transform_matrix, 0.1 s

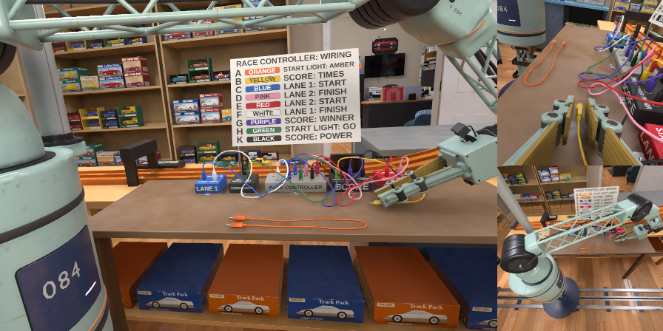R 681 414 26, -88 0 -47, 0 100 0, 20. Base. Camera 458 -312 303, -16 95 -25, 99 15 -7
matrix: -0.469 -0.005 -0.883 0.681 -0.001 1.000 -0.005 0.414 0.883 -0.002 -0.469 0.026; gripper: 0.020
base: 0.000 0.000 0.000

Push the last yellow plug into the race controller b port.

matrix: -0.469 0.004 -0.883 0.681 0.003 1.000 0.003 0.414 0.883 -0.002 -0.469 0.027; gripper: 0.000
